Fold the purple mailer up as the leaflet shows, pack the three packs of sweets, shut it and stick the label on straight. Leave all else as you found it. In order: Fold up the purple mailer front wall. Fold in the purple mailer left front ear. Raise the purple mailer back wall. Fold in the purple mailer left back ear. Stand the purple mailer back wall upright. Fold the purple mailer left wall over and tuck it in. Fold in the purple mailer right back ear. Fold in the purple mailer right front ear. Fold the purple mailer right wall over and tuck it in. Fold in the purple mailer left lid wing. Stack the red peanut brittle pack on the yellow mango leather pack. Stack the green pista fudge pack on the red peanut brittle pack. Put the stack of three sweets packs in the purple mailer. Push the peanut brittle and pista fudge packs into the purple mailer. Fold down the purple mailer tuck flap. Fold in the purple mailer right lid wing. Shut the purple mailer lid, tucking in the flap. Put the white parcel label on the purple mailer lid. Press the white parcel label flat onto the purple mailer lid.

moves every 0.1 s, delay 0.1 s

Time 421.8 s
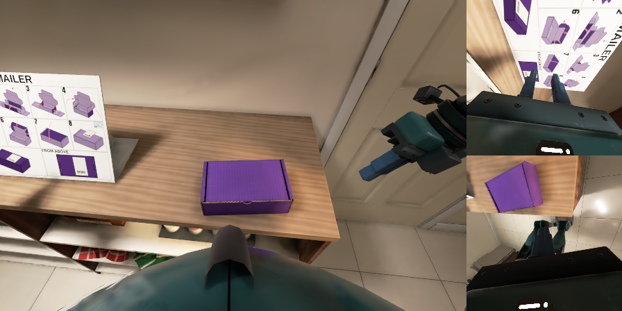C548 R562580310458590507591542505000e628563254 L354592335539557572528418550030e365534233 E499548

B499508498
B499512497
B499516497
B499519497
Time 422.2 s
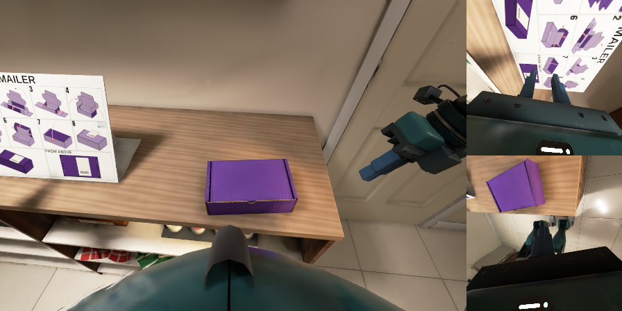C548 R561580310458590507591542505000e628563254 L354591335539557572528418550030e365534233 E499548

B498522496
B498525495
B498527494
B498530494
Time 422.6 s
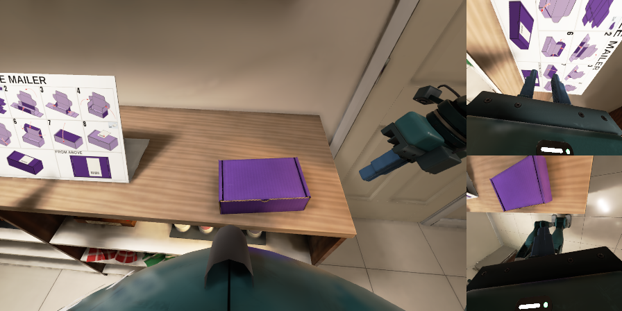C548 R562580310458590507591542505000e628563254 L354591335539557572528418550030e365534233 E499548

B497532494
B497534493
B497535493
B497537493
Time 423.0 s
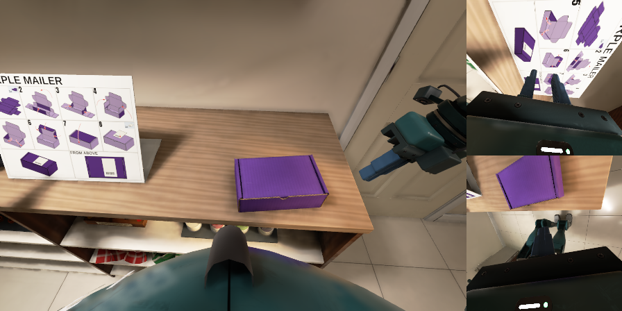C548 R562580310458590507591542505000e630563255 L354591335539557572528418550030e367534232 E499548

B497538493
B497538492
B497538492
B498538492
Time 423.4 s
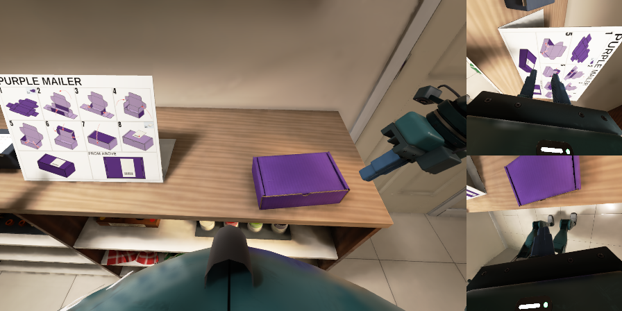C548 R562580310458590507591542505000e630563255 L354592335539557572528418550030e367534232 E499548

B498538493
B497538493
B497536493
B497534493
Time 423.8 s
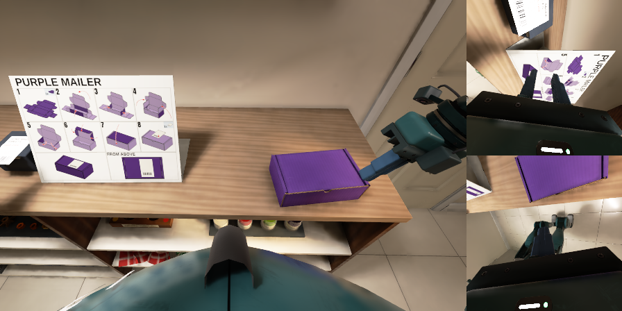C548 R562580310458590507591542505000e629563254 L354592335539557572528418550030e365534233 E499548

B498532493
B498531494
B498528494
B498525495
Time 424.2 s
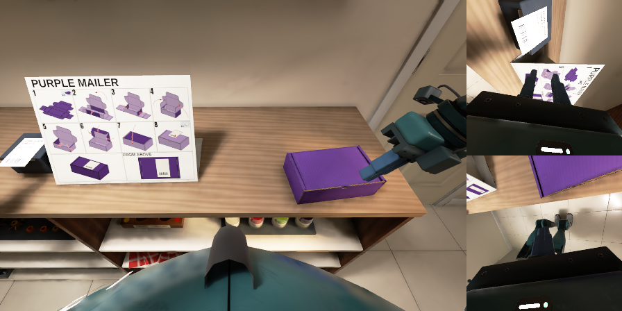C548 R562580310458590507591542505000e630563255 L354592335539557572528418550030e367534232 E499548

B498523495
B498520496
B499516497
B499513498
